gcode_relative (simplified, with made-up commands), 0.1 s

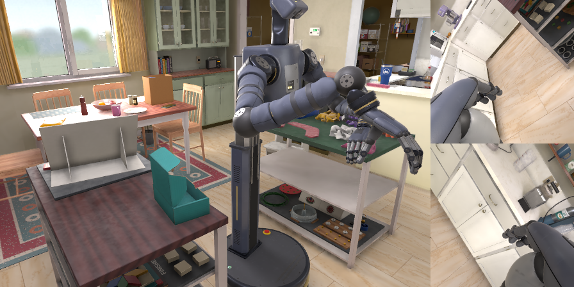R 610 -462 1151, 5 -16 -99, 99 15 2, 96, tips 15 -11 123, 21 105 124, 4 105 126, -13 106 122, -28 104 102. L 408 76 930, 20 -12 -97, 18 98 -9, 96, tips 15 10 123, 21 -104 125, 4 -104 125, -12 -104 121, -28 -102 103. Base. Camera 737 -1265 1468, -60 72 -34, 77 64 -2

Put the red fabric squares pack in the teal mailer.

M100 (base) -19.2 0.0 0.0
